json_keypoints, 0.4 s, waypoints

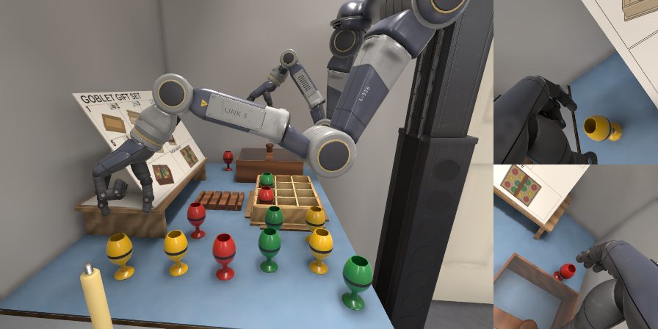R 384 -276 253, 0 0 -100, 100 0 0, 96, tips 15 -12 123, 21 106 124, 4 106 125, -13 107 122, -28 104 102. L 615 320 143, -3 13 -99, -98 -19 1, 40, tips 15 -9 124, 15 -85 126, 7 -43 74, -10 -40 66, -21 -39 59. Base. Camera 340 719 364, 9 -95 -30, -100 -9 -1
{"right": {"points": [383.9, -275.9, 373.2, 325.6, -276.4, 253.3, 441.6, -276.3, 253.1], "thumb": [14.9, -12.0, 123.1], "index": [21.1, 105.6, 124.2], "middle": [3.9, 106.3, 125.3], "ring": [-12.5, 106.7, 121.6], "little": [-28.2, 104.4, 102.2]}, "left": {"points": [618.7, 304.2, 262.3, 585.4, 314.2, 143.6, 644.1, 325.8, 143.2], "thumb": [15.4, -9.1, 124.5], "index": [14.9, -84.5, 125.7], "middle": [6.5, -43.4, 74.1], "ring": [-10.0, -40.3, 66.0], "little": [-21.2, -39.3, 59.2]}, "base": [0.0, 0.0, 0.000]}

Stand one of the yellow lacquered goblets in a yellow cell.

{"right": {"points": [383.8, -276.1, 373.1, 325.4, -276.5, 253.3, 441.4, -276.5, 253.0]}, "left": {"points": [636.5, 318.9, 230.5, 603.4, 327.5, 111.6, 661.4, 342.8, 111.7], "thumb": [15.3, -9.2, 124.5], "index": [15.0, -84.7, 125.7], "middle": [6.6, -43.4, 73.5], "ring": [-10.0, -40.4, 65.8], "little": [-21.0, -39.3, 59.3]}, "base": [-0.1, 0.0, 0.000]}
